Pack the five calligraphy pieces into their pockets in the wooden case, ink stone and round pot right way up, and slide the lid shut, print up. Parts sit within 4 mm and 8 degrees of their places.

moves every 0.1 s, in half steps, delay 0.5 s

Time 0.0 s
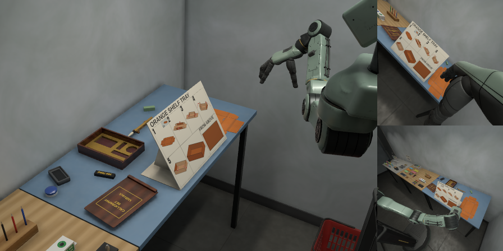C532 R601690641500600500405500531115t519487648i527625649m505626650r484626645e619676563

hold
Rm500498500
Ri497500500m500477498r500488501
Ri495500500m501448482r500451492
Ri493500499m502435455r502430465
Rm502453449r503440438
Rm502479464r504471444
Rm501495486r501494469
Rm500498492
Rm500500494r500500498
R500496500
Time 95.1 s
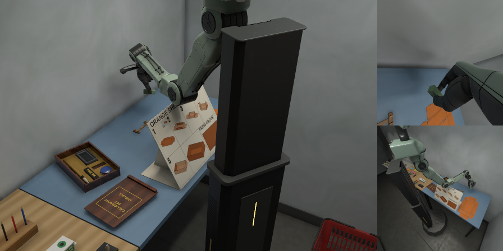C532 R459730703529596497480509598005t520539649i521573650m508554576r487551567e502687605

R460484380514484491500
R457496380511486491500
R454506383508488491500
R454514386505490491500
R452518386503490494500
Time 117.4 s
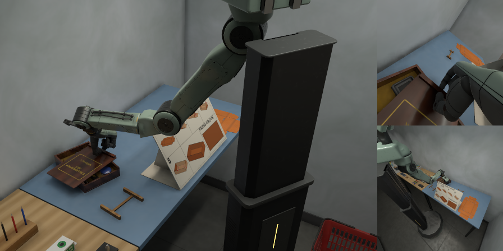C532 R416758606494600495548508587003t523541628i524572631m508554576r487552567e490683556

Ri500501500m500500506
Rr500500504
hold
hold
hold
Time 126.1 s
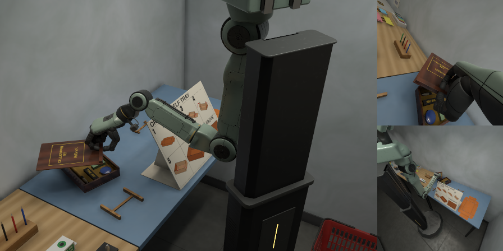C532 R425729566483599500401483503000t522542628i525570630m508554576r487552567e544701540

R537526447500534500500
R538528446500534500500
R540530447500534500500
R541530445500534500500
R544532445500534500500
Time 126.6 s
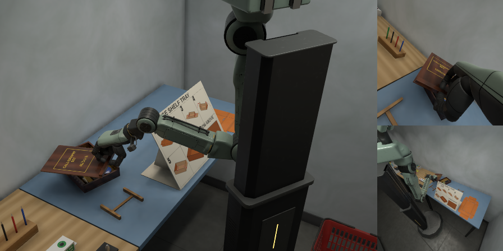C532 R434734551485599505408484536000t522542628i525570630m508554576r487552567e557700539

R544534445500536500500
R544534445500536500500
R544532448500534500500
R541530454499532499500
R531530463499526499500
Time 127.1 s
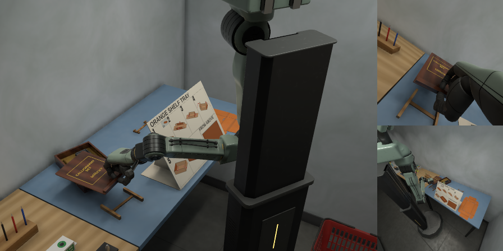C532 R445742537486599510424483563000t522542628i525570630m508554576r487552567e559700545

R521532476500516497500
R512528487498508496500
R504522496497504497500t503515492i503484491
R500514500
R500506500500500500500
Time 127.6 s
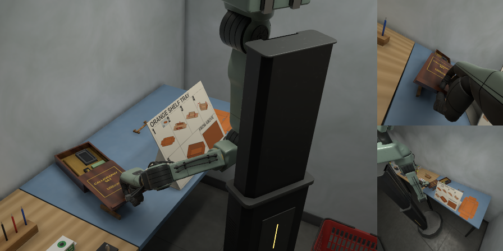C532 R456750524488598514446481582000t522542628i525570630m508554576r487552567e552700545

hold
hold
R495504509500502500500
R490508518499502501500
R487510518497502503500
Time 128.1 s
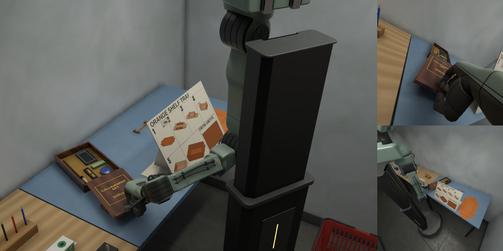C532 R459756521490598514453483587000t523542628i527569630m508554576r487552567e549701543

R491512513
R495512509499502501500
R497510503499500499500
R499506501500494500500
R500500500500490500500
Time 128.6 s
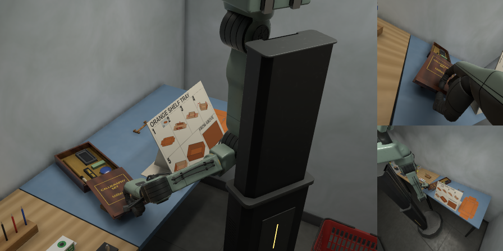C532 R457758523490599513454483587000t523542628i527568630m508554576r487552567e549701543

R500498500500488500500
R500498500499490501500
R500500500500494503500
R499500499501496501500
Rt502516492
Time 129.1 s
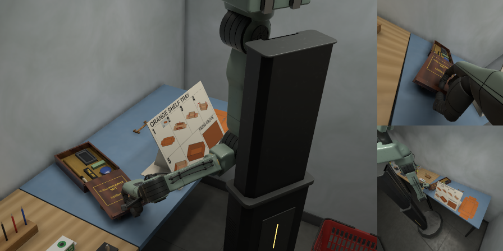C532 R456761524490599512453485587000t523542628i527568630m508554576r487552567e550701543

hold
hold
R502498504493498505500
R503498505488498508500
R506498508492494506500
